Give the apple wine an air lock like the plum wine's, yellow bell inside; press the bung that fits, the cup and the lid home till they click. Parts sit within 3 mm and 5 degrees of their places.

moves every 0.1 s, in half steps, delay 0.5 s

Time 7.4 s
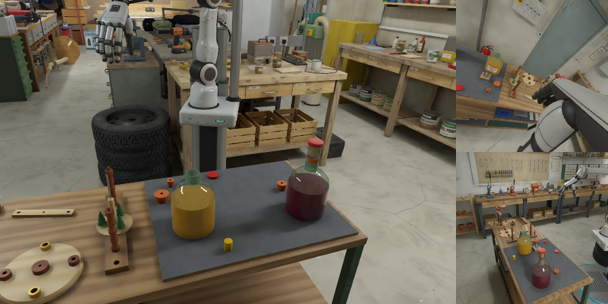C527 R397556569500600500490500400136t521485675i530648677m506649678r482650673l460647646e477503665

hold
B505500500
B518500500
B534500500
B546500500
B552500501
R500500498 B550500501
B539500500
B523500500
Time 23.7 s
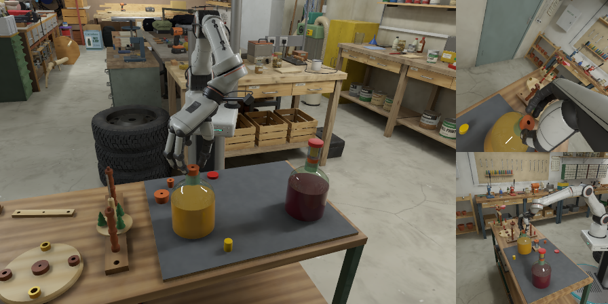C527 R476608447499600497418498443034t521536676i533591678m509592678r486557592l469556584e481526571

Rt499508501i500496501m500492501l500500501
Rt500510500i500495500m500495500
Rt500505500i500494500m500495500
Rt500502499i500497499
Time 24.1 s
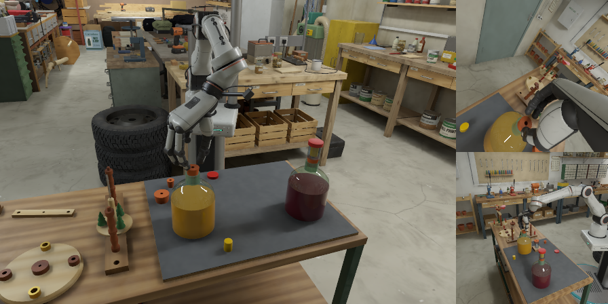C527 R476606447500600500417500444023t522544676i534587678m509589677r486557593l470556584e481527571

Rt501508497i499494498m500494498r500500497l500500498
Rt500502499i500498499m500499499r500500499l500500499
Rt501509497i499495499m499496498r500500497l500500498
Rt501515495i499493498m499494497r500500496l501501496
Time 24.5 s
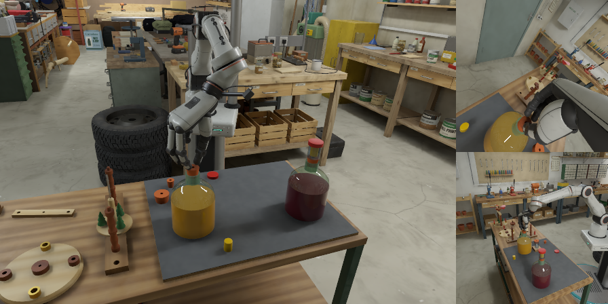C527 R476606447500600500417500444009t522552677i534583678m509583678r486557594l470555585e481527571

Rt502519493i498491497m499491496
Rt501514495r500500496l501501496
R498500502t499490503i501504501m501505502r500500505l500499504
R498510502t499493503i501502501m501504503r500500503l500499503
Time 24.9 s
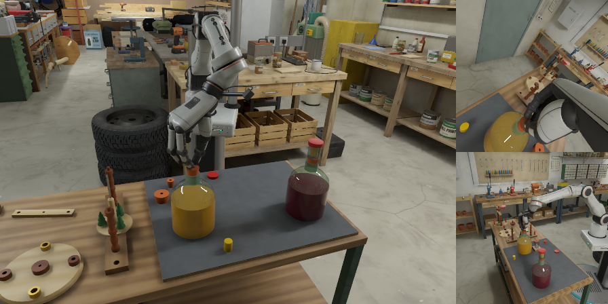C527 R476606447500600500417500444000t522557675i533578677m509579677r486557592l470555583e481527571

R498520502t499491503i501503501m501505503r499501505l500499505
R498526502r500500502
R498538502t500495502i500502501r500500502
R499548504t500495502i500503502m500503502
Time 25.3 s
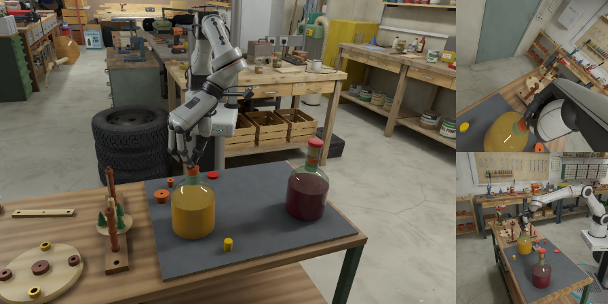C527 R476606447500600500417500444000t522562673i533577677m508575675r486557589l470556580e481527571

R499550504t500494502i501504502m500504502
R499538504
R499540504t500493502i501505501
Rt500492502
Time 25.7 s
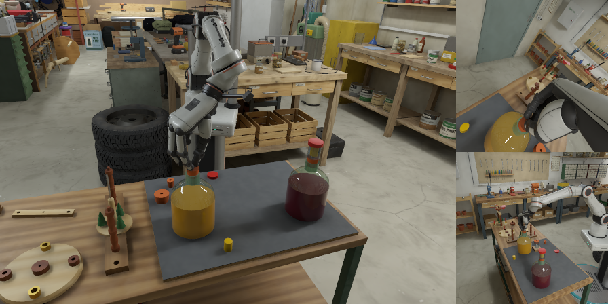C527 R476609446500600499418499443000t521557675i533577677m509577676r486557593l470555585e481527570

Rt500491503i501506502m500503502
R499536504t501490503
R499516504t501489503i502506502
R499494504t501486503i502509502m501506502
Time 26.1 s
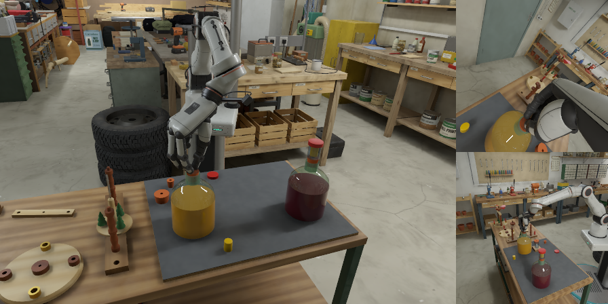C527 R476610446500600498418499443000t521557675i533578677m509579677r486557594l470555585e480527570

R498474511t500479502i502516501m501513501
R498458523500502500500t500478500i500514500m500516500
R493462554500504500500t500487499i499513499m500515499
R488486583500506500500t500490499i499513499m500514499
R489524589500508500500i499510499m500510499
R492554583502510500500
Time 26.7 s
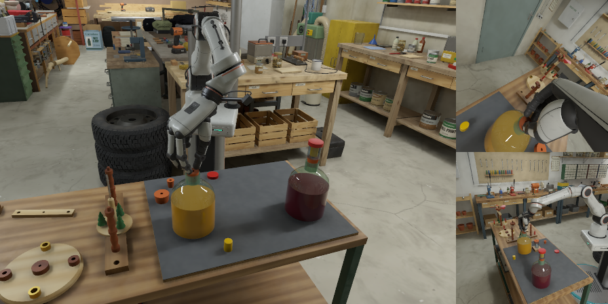C527 R476609447500600500417500444021t522544678i535587679m509586679r486557594l470555585e480527571

R495580570502512500500i500502500
R497588557502512500500
R499594545502512502500
R497594533502510502500
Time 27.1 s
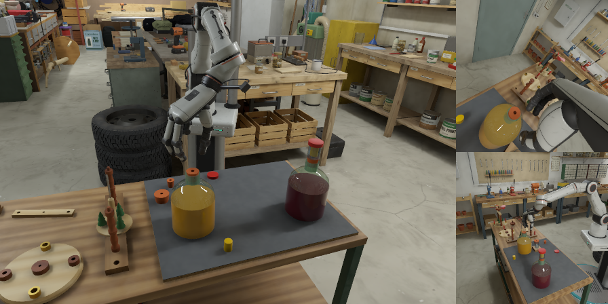C527 R474608464500600499415500448056t522528677i534605678m509605678r486557594l470555585e479517583

R498584523502506500500
R498566512500504500500
R499536506
hold
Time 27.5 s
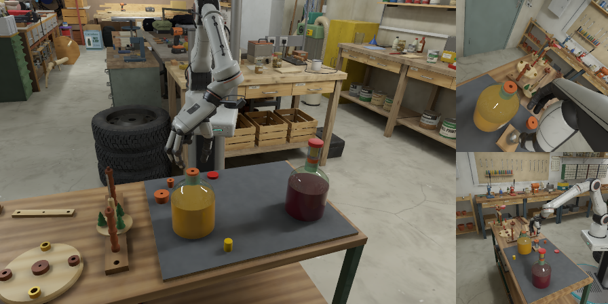C527 R474625474500600499411500455058t522527677i534606678m509606678r486557594l470555585e479516585

hold
hold
hold
R498516500
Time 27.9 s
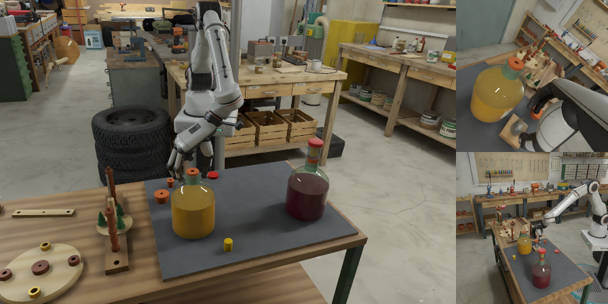C527 R474639477500600500409500458058t522527677i534606678m509606678r486557594l470555585e481519580

R498536500
R498550502502500498500
R498548502
R498542502
R498532502
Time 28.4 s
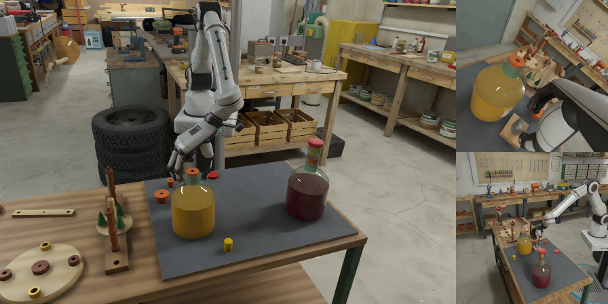C527 R474639477500600500409500458058t522527677i534606678m509606678r486557594l470555585e481519580

R498518502
hold
hold
Rt500504499i500498500m500498500
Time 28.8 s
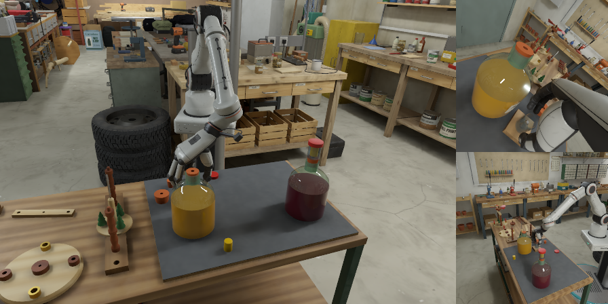C527 R474650477501600501409501458058t522527677i534606678m509606678r486557594l470555585e482523575

R498498502t500507499i500495500m500495500
Rt500506500
Ri500496500m500495500
Rt500502500i500496500m500495500
Rt500504500i500496500
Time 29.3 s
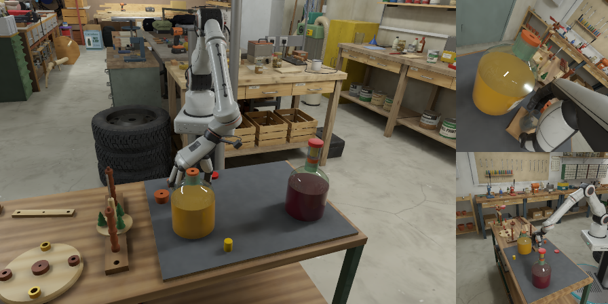C527 R474654477501600501409501458058t522527677i534606678m509606678r486557594l470555585e482524574

Ri500496500m500495500
Rt499504500i500496500m500496500
Rt499504500i500496500m500495500
Rt499500500i500496500m500495500
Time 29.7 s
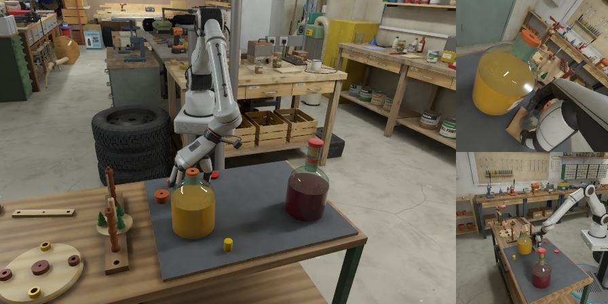C527 R474654477501600501409501458045t522534677i534600678m509600678r486557594l470555585e482524574

Rt500499500i500496500m500500501
Ri500495500m500501500
Rt500501500i499500500m500499500
Rt501511498i499497499m500494498r500500498l500501498
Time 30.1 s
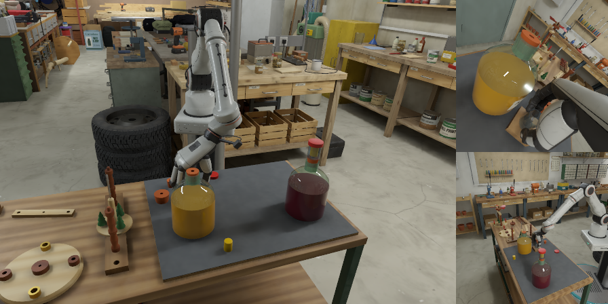C527 R474654477501600501409501458036t521537677i534595678m509595678r486557594l470555585e482524574

Rt502521495i499493498m499490497r500500496l501500496
Rt502523494i499490497m499490496r500500496l501501496
R498496502t501517496i499492498m499491497r500500496l501501496
R498488502r500500496l501501496
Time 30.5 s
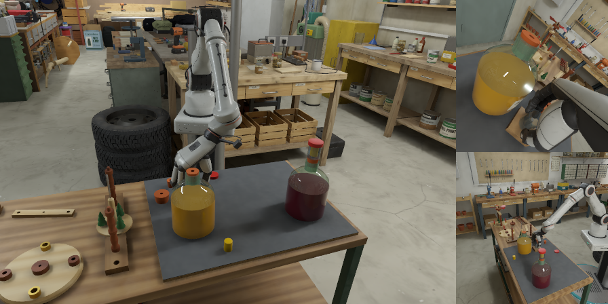C527 R474654477501600501409501458036t521536677i534591678m509594678r486557594l470555585e482524574

R498478502r500500496
R498472502m500492497r500501496l500501497
R498468502r500501496l500501497
R498456500
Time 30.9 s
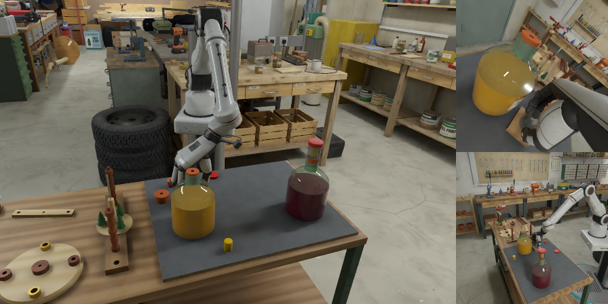C527 R474654477501600501409501458031t522539676i534592678m508592678r486557590l470556581e482524574

R498438498r499501497l500501497
R495418497500496500500
R493402493500494500500t500518496i499491498m500491497r499502498l500501498
R492396487500492500500t500516496i499492498m500492497r500502498
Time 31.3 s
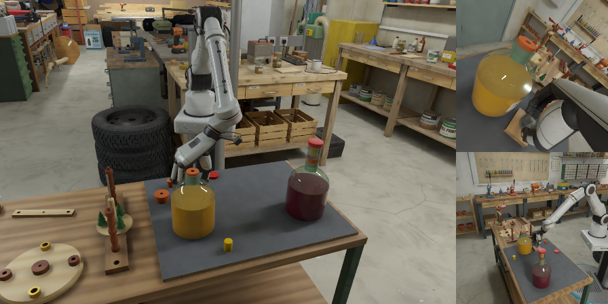C527 R474649477501600500409501458031t522539676i533592678m508592678r486557585l470557577e482522576

R495398481500492500500t500518495i499491497l500501499
R496396474500490500500t501520494i499490497m500490496r500502499
R498400466500490500500t501518495i499492497m500491496r499502499
R501408455500490500500t501516496i499493498m500492497
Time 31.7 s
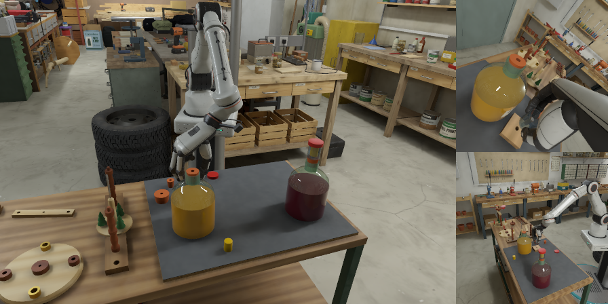C527 R473635476501600500410501456031t521539676i534592678m508592678r486558581l469559573e479517583

R505420442500490500500t501518496i498492498m500491497
R510440425500492500500t502520495i498491498m499490497
R514466416500494500500t502523494i498489497m499489496
R516494426500496500500t502524493m499488495
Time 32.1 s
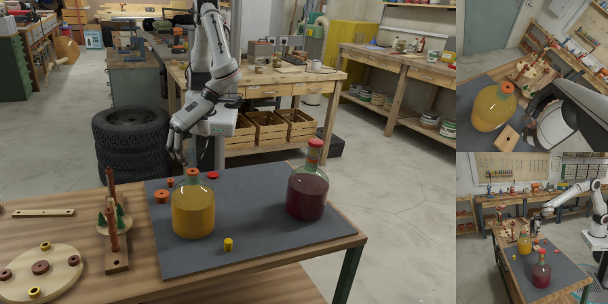C527 R472612471501600500413500450031t521539676i534591678m509592678r486561580l469560572e477514588

R513512445498496500500
R506512473
hold
hold
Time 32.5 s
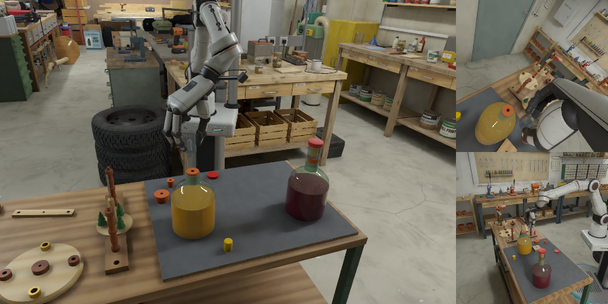C527 R475597454500600501417501445031t521539676i533591678m509592678r485561579l469560572e479521578

Rt501516496i499491498m500491497
R500502502t501515496i499492498m500492497
R500506502498500500500
R500512502496500501500t501516496
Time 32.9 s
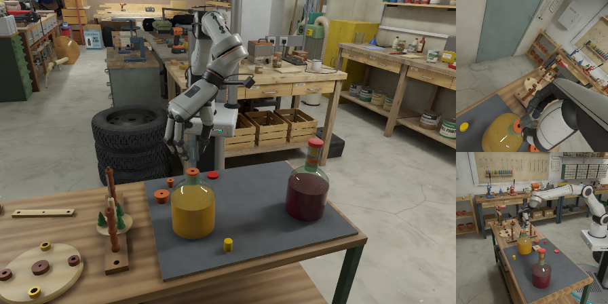C527 R477598447500600501418501443031t521540676i533592678m508592678r485561579l469560572e480526571

R499514504
R498514502
R498516502
R498518502
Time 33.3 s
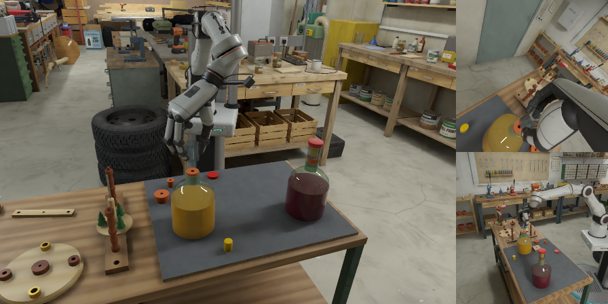C527 R477599447500600500418500443031t521539676i534591678m509592678r485561579l469560572e480526571

R498516502
R498512502
R498506502
hold
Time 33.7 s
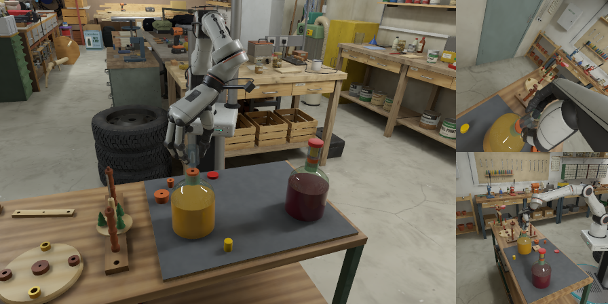C527 R477602447500600499418499443031t521539676i534591678m509592678r485561579l469560572e481526571

hold
R498498502
R498500502t501519495i498490497m500490496
R498508502t502524493i498488496m500488495
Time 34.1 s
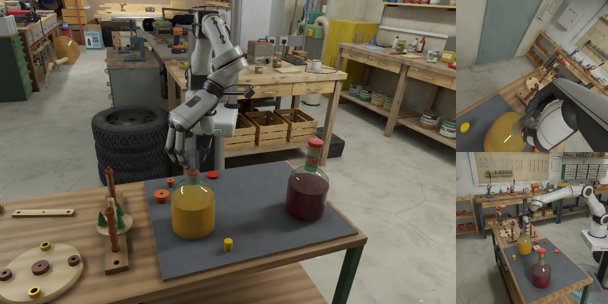C527 R477606447500600499418499443031t521539676i534591678m509592678r485561579l469560572e481526571

R498518502
R498524502t502526492i498487496m500487495
R499528504t502528492i498486496
R499536504t503531491i498485496m499485495
R499544504t504535488i498484495m499483494
R498542502t505537488i498483495
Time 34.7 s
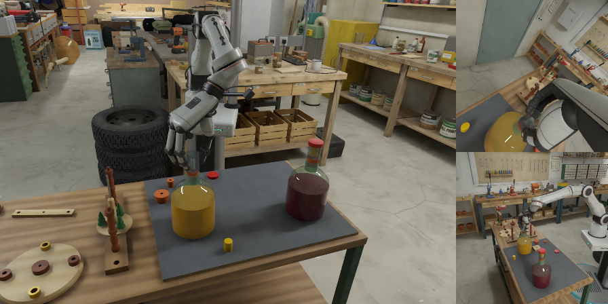C527 R477608447500600499418499443031t521539676i533591677m509591677r485561579l469560572e481526571

hold
R499540504
hold
R501538504
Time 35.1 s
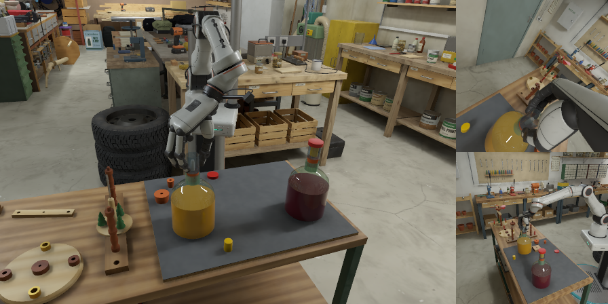C527 R477609447500600497418498443030t520539676i533590677m509591677r485561579l469560572e481526571

R501526504
R499512504
R498502502
R500492502
R501492504
hold
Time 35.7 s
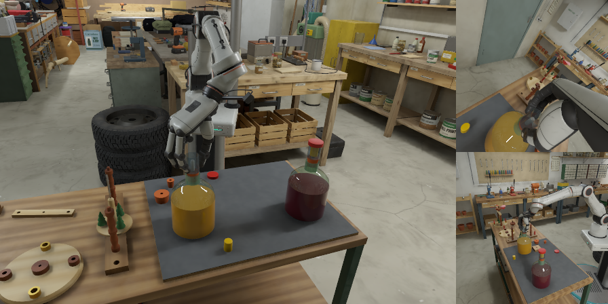C527 R477609447500600497418498443030t520539676i534590677m509590676r485561579l469560572e481526571

hold
Rt502519495i498491498m500491497
Rt500499500i500499500m500499500
R498494502t500499500i500501500m500501500
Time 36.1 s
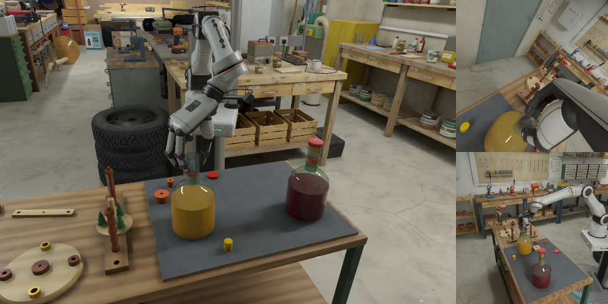C527 R477608447499600499418499443030t521539677i534590678m509591677r485561579l469560572e481527571

Rt500499500i500501500m500501500
Rt500499499i500502499m500502499
Rt500498499i500502499m500502499
Rt500494500i500507500m500506500r500497504l501497503
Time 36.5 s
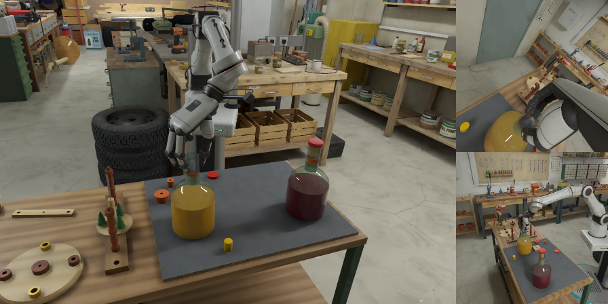C527 R477608447499600499418499443033t521538677i534591678m509592678r485561579l469560572e481526571

Rt500496500m500506500r501496505l500498504
Rt501498500i499504500m500504500r500497510l501497508
R498498502m500501500l501499505
R498488502r500499505
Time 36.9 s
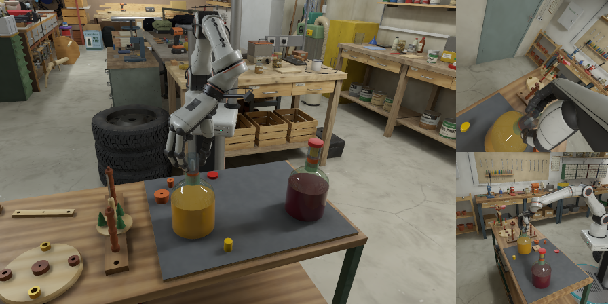C527 R477608447500600499418499443037t521536676i534594678m509594677r485561579l469560572e481526571

R498472502t500501500r500500503l500500502
R498460502r500500503l500500502
R498454502r500500503l500500502
R507452491502496500500i500501500m500499500r500500502l501499503
